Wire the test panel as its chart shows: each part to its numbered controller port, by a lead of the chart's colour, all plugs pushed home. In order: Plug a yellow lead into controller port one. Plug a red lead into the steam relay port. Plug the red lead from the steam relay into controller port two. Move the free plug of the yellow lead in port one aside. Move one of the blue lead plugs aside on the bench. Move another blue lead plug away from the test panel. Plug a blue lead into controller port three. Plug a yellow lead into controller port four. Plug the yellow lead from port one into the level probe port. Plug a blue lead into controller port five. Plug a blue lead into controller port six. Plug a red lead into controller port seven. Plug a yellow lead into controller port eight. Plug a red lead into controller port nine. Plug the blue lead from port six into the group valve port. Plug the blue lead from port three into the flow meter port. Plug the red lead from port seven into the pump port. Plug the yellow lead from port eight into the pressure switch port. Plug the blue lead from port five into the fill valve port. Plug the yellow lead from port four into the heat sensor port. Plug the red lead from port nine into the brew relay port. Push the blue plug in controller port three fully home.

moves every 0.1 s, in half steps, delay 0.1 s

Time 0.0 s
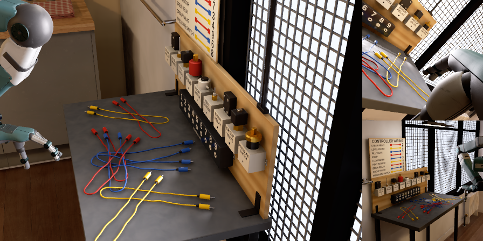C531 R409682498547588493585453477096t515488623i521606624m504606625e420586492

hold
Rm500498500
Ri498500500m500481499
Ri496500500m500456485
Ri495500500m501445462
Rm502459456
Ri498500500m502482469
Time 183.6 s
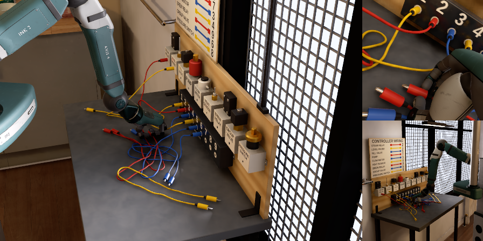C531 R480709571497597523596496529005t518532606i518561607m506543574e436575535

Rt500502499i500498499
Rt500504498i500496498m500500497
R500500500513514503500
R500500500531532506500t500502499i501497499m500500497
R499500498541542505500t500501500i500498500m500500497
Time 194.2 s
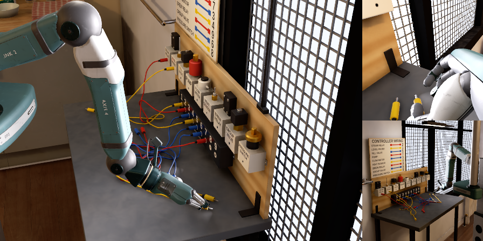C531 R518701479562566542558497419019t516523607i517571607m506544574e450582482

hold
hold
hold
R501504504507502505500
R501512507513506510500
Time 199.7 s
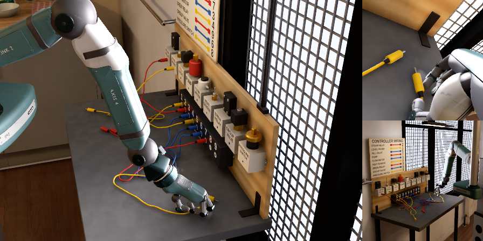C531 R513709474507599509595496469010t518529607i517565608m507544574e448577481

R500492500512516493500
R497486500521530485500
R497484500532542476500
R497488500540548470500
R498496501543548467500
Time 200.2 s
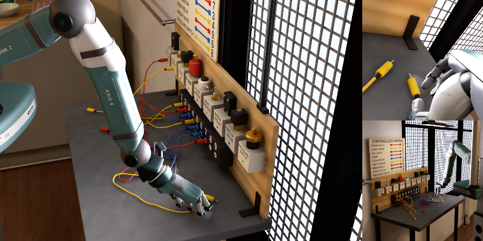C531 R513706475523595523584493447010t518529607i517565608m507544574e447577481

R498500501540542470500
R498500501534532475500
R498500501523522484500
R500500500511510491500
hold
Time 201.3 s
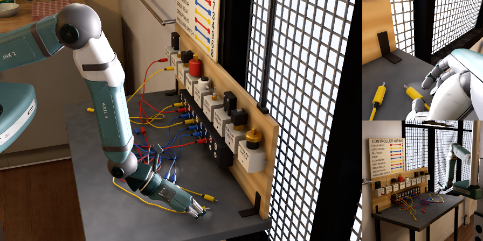C531 R515706476553576539563497422010t518529607i517565608m507544574e450583480

R507518502
R503518500
R502514499
R500506500500500500500
hold
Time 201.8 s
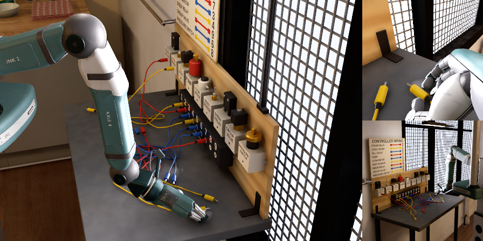C531 R517709477556572540561497421010t519529606i517565608m507544574e452588480

Rt498499500
Rt499505500i501495500
hold
Rt499504500
R500504497i500495500
Rt499500499i500497499
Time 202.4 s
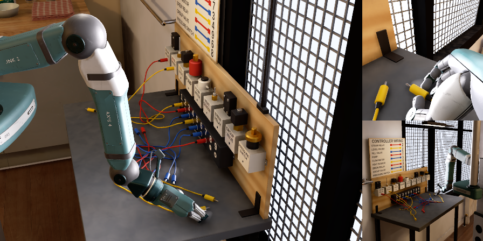C531 R517709477556572540561497421004t519533606i518561608m507544574e452588480

Rt500507496i502491495m500500498
R498504501500500500500t501514492i503486491m500500497
Rt501517491i503483490m500500497
R500502500t501517492m500500497
Rt501517492i503483490m500500497
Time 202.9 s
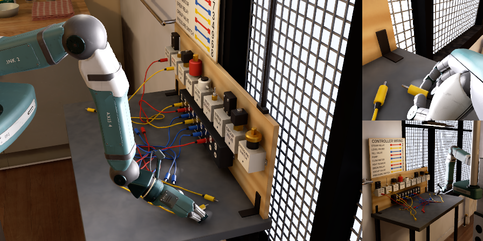C531 R517710477557572540561497421001t519535604i519557607m507544571e452588480

Rt501518491m500500497
Ri503482488m500500497
hold
Rm500500497
hold
R500500500t502518490m500500497
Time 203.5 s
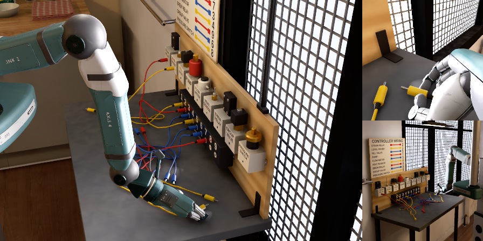C531 R517709477557572540561496421000t518536605i519557608m507544566e452588480

R500494500
R500484500
R500476500t502514492i503485490m500501498
R498472501t501510495i502488493
R501472502t501507497i502491495
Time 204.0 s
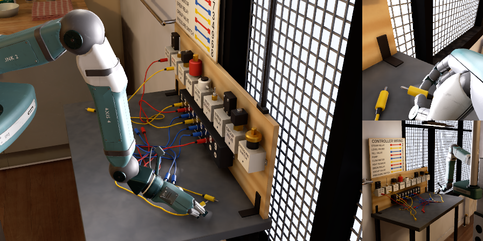C531 R517706476557572540561497420000t518536605i518557608m507545562e451586480

R501480502i502491495
hold
hold
hold
R498484507504500502500
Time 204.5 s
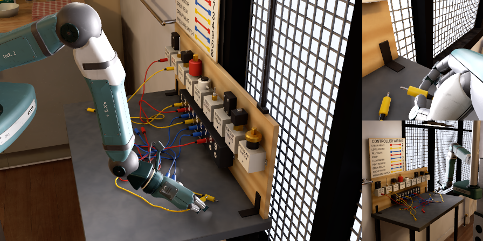C531 R517703477557572540561497421001t517535605i519557608m507545562e450582480

R496468517509502505500
R491458536519506510500
R488460554527508517500
R484466572533510522500t501509496m500500501
R483472584534512526500t502511494i502488493
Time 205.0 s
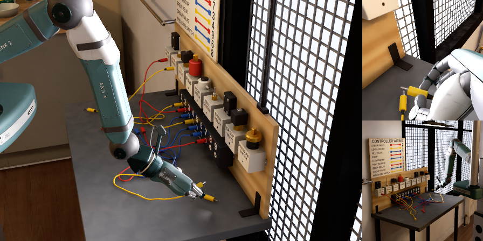C531 R515695485552570548557514419001t517535605i519557608m507545562e446573484

R484482591533512527500t502513493i502487492
R488490595530512530500t503515492i502485490
R489500597527512530500t503517491i501483489
R490504599523512531500t504518489i504482488
R492506597520510530500i504482488
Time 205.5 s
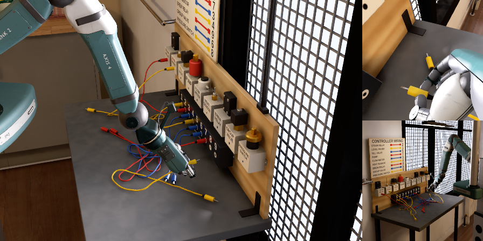C531 R511692509541567562539548422000t517536605i518557608m507545563e440564496

R497506591516510529500
R511510576511510522500
R524512561508508516500
R533514540
R531514521t503516490i504484489
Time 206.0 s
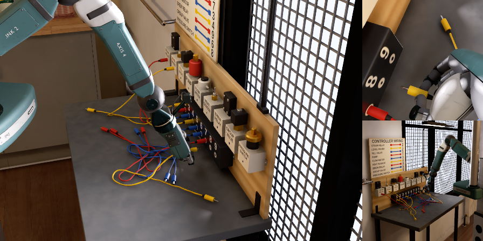C531 R512694528533568566522562425000t517536605i518557608m507545563e440566507

R519508508t503516491i503484490
R507502502t502512494i502488493m500500499
Rt502508496i502492495
Ri499491495
hold
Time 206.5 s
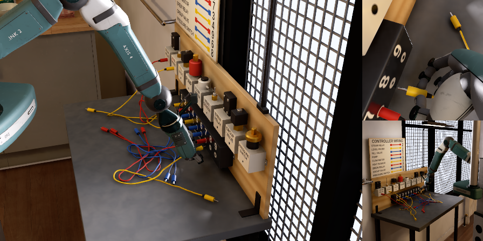C531 R516696530533568566522562425001t517535606i522557608m507545562e443569508

hold
hold
R506498501501500494500
R513498503502500490500
R513500503501500492500
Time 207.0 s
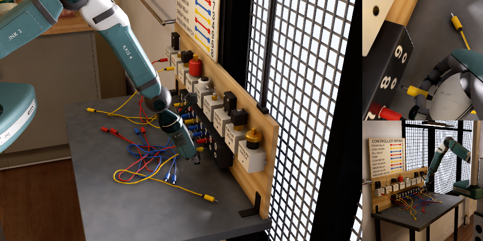C531 R517695530535567566523562425001t518535606i518557608m507545562e443569508

R513500503
R510500502
R510500502
R507500502
R507500502500502500500
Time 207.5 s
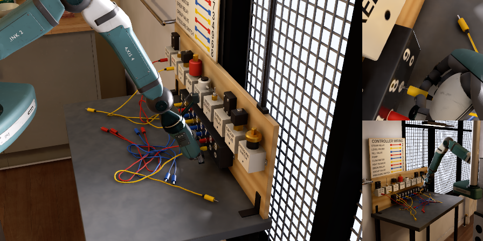C531 R520696531536565567525562426001t518535606i518557608m507545562e444570509

R508498501501504502500
R510498502503504503500t502509496i502491495m500500501
R513498503502506506500t502511494i502489493
R514498504502506506500t503513493i503487492
R514498504504508507500t503515492i503486491
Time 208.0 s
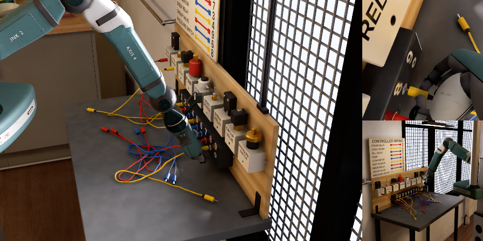C531 R521695531537566566520564426001t517535605i518557608m507545563e444571509

R514498504504508507500t504517491i504484490
R517498504t504519489i504482488
R518498506500502503500
R521500506
R522500508t505518489
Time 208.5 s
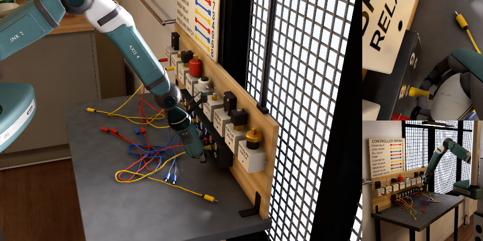C531 R522695532536566565514565426000t516536605i518557608m507545563e444572509

hold
hold
R508498501499494493500
R503500500497490490500
R503500500498490491500
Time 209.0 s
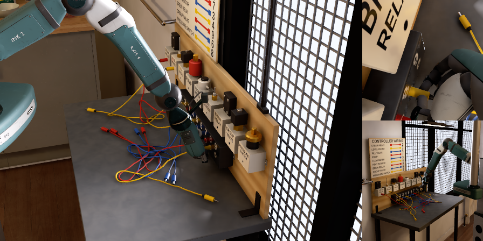C531 R523695532537566566518565426000t516536605i518557608m507545563e445572509

hold
hold
R502498499500500500500t502514492i503486491
R499498498t501505498i501495498
Rt500499500i500501500
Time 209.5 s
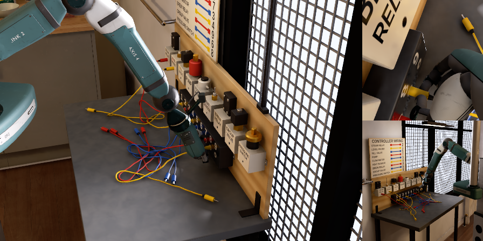C531 R523695532537565566521563426000t517536606i518557608m507545563e445572509

R497496497t500496501i500503500
R487486487500502500500t500495501i500505499
R471472477t500492501i499508499m500499505
R446462482495488497500t500497500i499505500m500499506
R425460497486470493500m500500506
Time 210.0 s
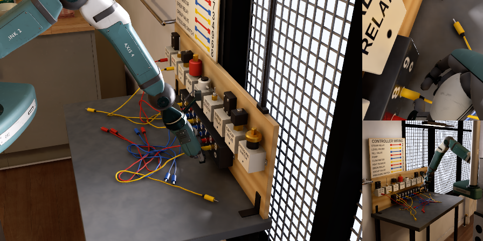C531 R519692528537565566521563425011t517528607i518564608m507544565e442568508

R409468518478448489500t501501500m500500506
R401478537473434489500m500500505
R403490551469426487500m500499504
R406496565469422484500
R412504572469418484500
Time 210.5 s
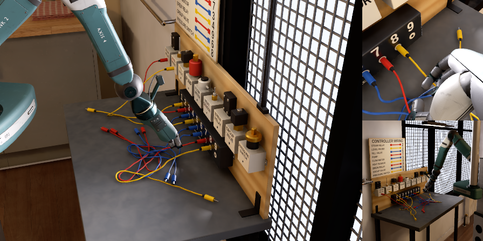C531 R495686535511577563564543436011t518529607i517565608m507543573e431556509

R414506578468418483500
R414508581469416481500
R412508582469416479500
R412510582471414477500
R411510584470414476500
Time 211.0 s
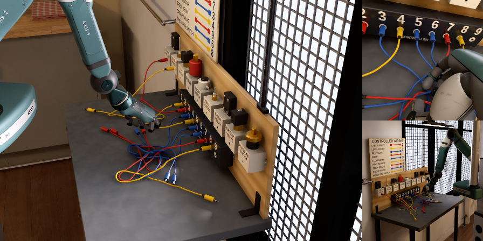C531 R472688552488592537598516491010t518529607i517565608m507543574e424553518

R408510583471412474500
R405510583472412472500
R408518580474414472500
R416528577477420472500
R435544566483434476500
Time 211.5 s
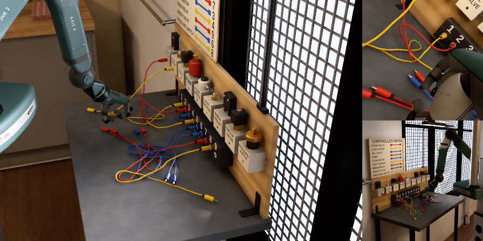C531 R450692569497600505580499560010t518529607i517565608m507543574e417553531

R453554554488450482500
R471554537493468488500
R480544526496480493500
R489526515499490496500
hold
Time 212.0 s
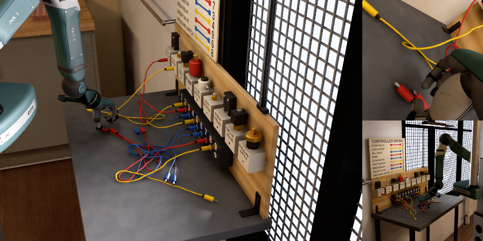C531 R442704578510599497555497584010t518529607i517565608m507543574e417563545

hold
hold
R498512501
R497524500
R497530500
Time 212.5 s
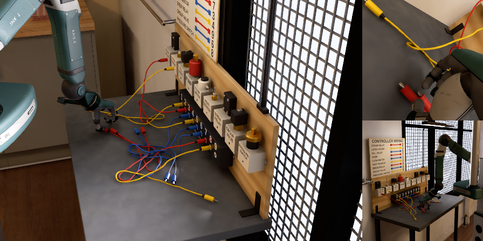C531 R441706579511599497554496584010t518529607i517565608m507543574e417565547

R499526498
R500516500
hold
hold
Rt500503499i500497499
Rt501511495i502490495m500500498
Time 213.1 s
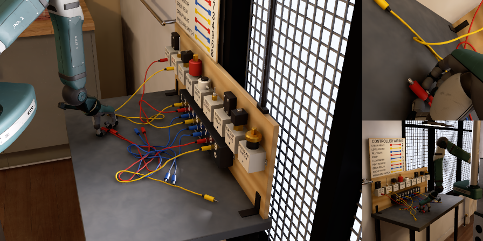C531 R441710579511599498554496584010t517529606i517565608m507543574e419570549

Rt502518492i503484491m500500497
Rt502517492i503484492m500500497
Rt501511496i502490496m500500497
Rt501506498i501494498m500500497
Rt500501499i499497499m500500497
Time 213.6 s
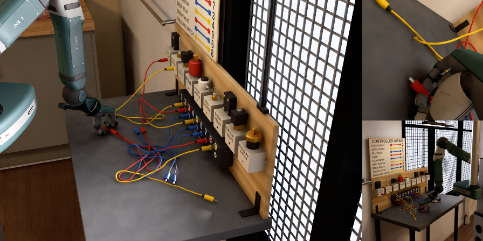C531 R441710579511599498554496584000t518537604i520559606m507543570e419570549

Rt500499500i499499500m500500497
R500502497508516509500t500498500i500501500m500500497
R500502497522546526500t500498501i500502501m500500497
R502502496538568536500t500499501i500499501m500501498
R502500496545572536500t500501501m500501500
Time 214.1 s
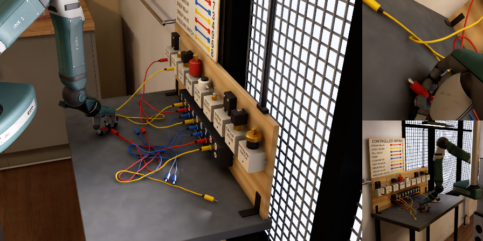C531 R441710579503600503565496576002t518534605i519560606m507543566e420570549

R499502496551568531500t500502500m500501501
R499504496554562525500m500500502
R499504496556552518500
R499506496558544514500m500500502
R496510495546532512500t500500501m500500503
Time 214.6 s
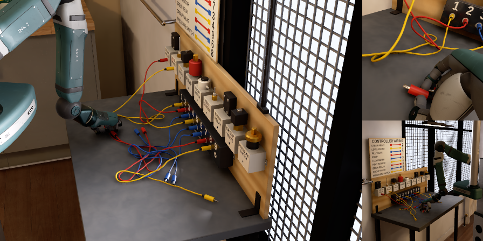C531 R441709580491587549596495526002t517535605i518560608m507544566e425579551

R495514497525516508500
Rm500500504
Ri500499500m500500504
Ri499500500m500500504
Rm501500504
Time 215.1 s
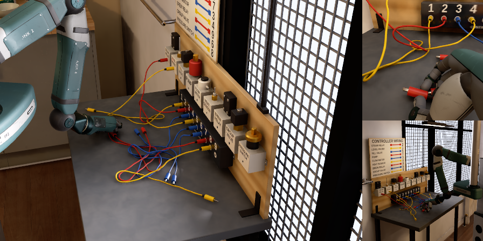C531 R441708580496575566599495512002t517534607i518560608m506544568e428586553

hold
Rt501503498i501497498
Rt501510495i502491495m501501502
Rt502516491i503485491m500501499
Rt502518489i503483490m501501498
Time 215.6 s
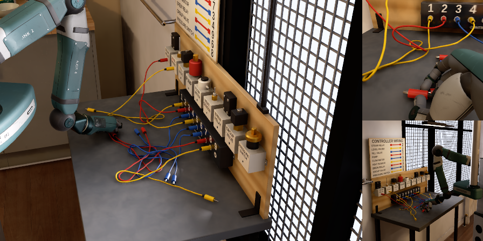C531 R441708579496575566599494512000t518536606i519559607m506543569e428586553

Rm501500497
Rt502518488m501500497
R492514506t502519488m501501498
R492510506i503483489m500501498
R495504507
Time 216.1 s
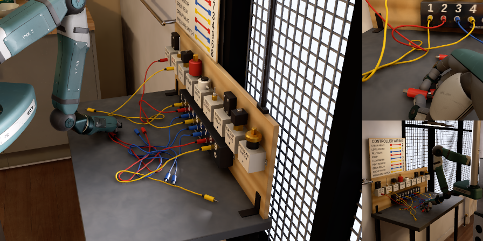C531 R442708579496575566599495512001t518536607i519558607m506545565e428586553

R499494506503502503500
R508484506
R515472506503504500500
R517474504
R511484501
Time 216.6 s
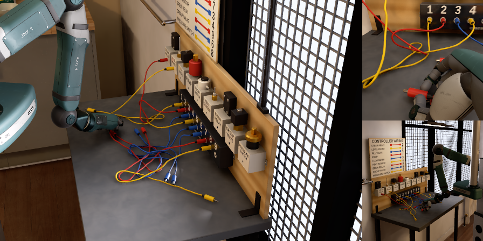C531 R443705581496574567599496510001t518536607i518558607m506545563e427582551

hold
hold
hold
R512486493502508509500
R526472484504518517500
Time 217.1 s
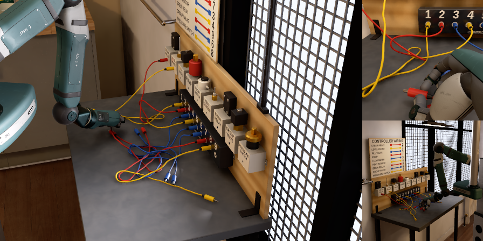C531 R444703581497574567600497509001t518536607i518558607m506545563e427580550

R541454474507530528500
R550444464509540534500
R560436451509546536500
R563436435511550535500
R565436421510552531500
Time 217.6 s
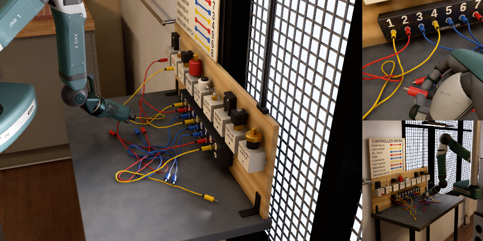C531 R456689573500569573595524478000t518537606i518558608m506545563e424563537

R563442410509552526500
R564446404509550524500
R564450401508550522500
R567456399509550521500
R570466396508550519500
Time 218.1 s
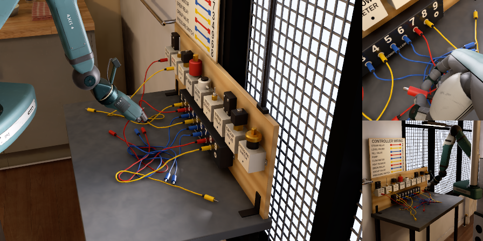C531 R473675551518564575569546444000t518537606i518558608m506545563e417547517

R579490401508548516500
R589516406507544515500
R596548416506538511500
R599568422505532509500
R596576431504526507500
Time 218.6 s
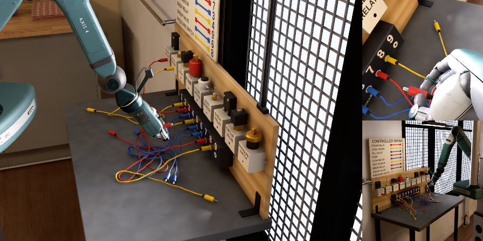C531 R495678530537562569537558428000t518537606i518558608m506545563e423549507

R593574437504524505500
R586564453503518503500
R576552469503512503500
R561536489t501517489i504482488m500500499
R544522497
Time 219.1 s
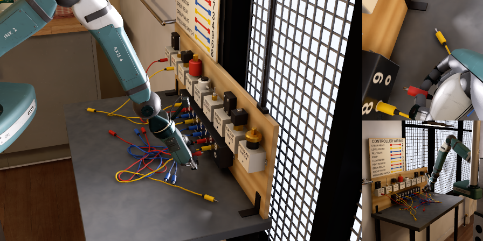C531 R516693519545562564522562425000t518537606i518558608m506545563e441566503

R524510501
hold
hold
hold
hold
hold
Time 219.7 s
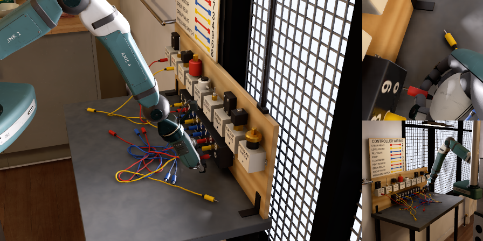C531 R521695520545562564522562425000t518536606i518558608m506545563e444570503

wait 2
R504498502497496505500
R508498504495492512500
R512498505
R511500504
R510500502
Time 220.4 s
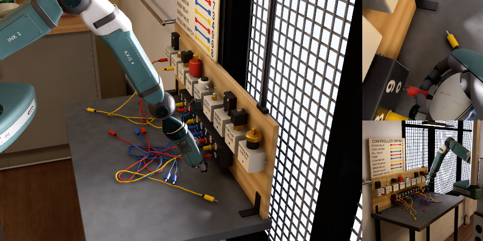C531 R522695520540566564521561424000t518536606i518558608m506545562e444570504

R510500502
R510500502
R508500504501500502500
R510498502501504504500
R513498503504506507500
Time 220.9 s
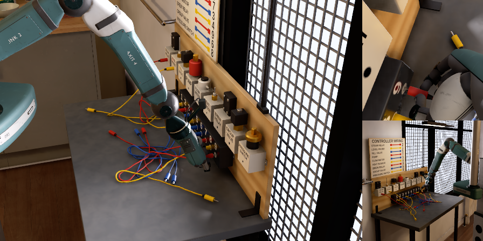C531 R524695521539566564521561424000t518536606i518558608m506545562e445572504

R514498504504506507500
R517498504502506506500
R517498504
R518500503501502502500
R519500505
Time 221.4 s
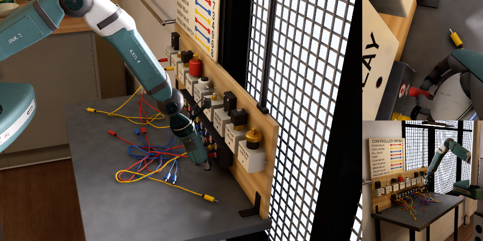C531 R525695522539567563514564424000t516537606i518558608m506545562e445572504

R519500505t504516491i504482487
R518500503
hold
R506500501499496496500
R502500499498492491500
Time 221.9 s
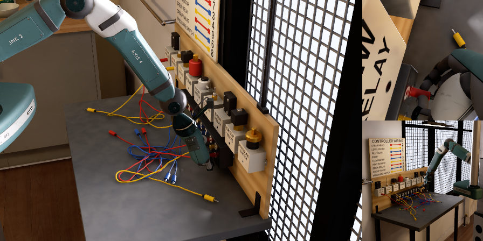C531 R526695522539567563513564424000t515537605i518558608m506545562e446573505

R500500500
hold
R502500499499498498500
hold
R502500499500500500500
